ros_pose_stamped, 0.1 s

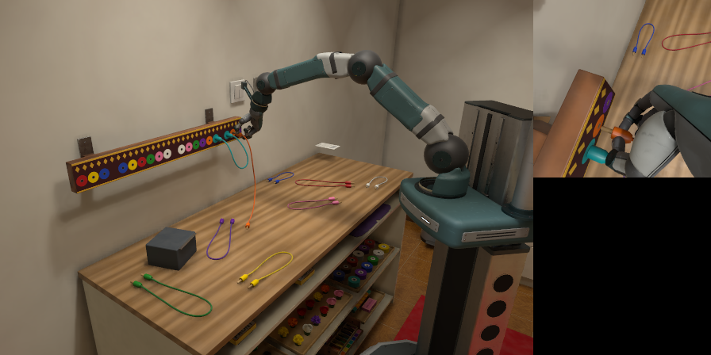R 610 -473 1102, 77 5 -64, -53 -51 -68, 4, tips 18 33 106, 18 59 108, 7 45 62. Base. Camera 710 968 1506, -13 -92 -37, -99 15 0
pose: {position: {x: 0.6098, y: -0.4731, z: 1.1024}, orientation: {x: -0.791, y: 0.441, z: -0.357, w: 0.228}}
gripper: {position: 0.0037}
thumb: {thumb_x: 0.0181, thumb_y: 0.0334, thumb_z: 0.1062}
index: {index_x: 0.0185, index_y: 0.0589, index_z: 0.1083}
middle: {middle_x: 0.0066, middle_y: 0.0452, middle_z: 0.0623}
base: {forward: 0.0000, left: 0.0000, turn_left: 0.000}

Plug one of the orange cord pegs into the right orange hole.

pose: {position: {x: 0.6094, y: -0.4730, z: 1.1029}, orientation: {x: -0.791, y: 0.441, z: -0.358, w: 0.228}}
gripper: {position: 0.0000}
thumb: {thumb_x: 0.0181, thumb_y: 0.0384, thumb_z: 0.1042}
index: {index_x: 0.0193, index_y: 0.0535, index_z: 0.1059}
middle: {middle_x: 0.0066, middle_y: 0.0452, middle_z: 0.0622}
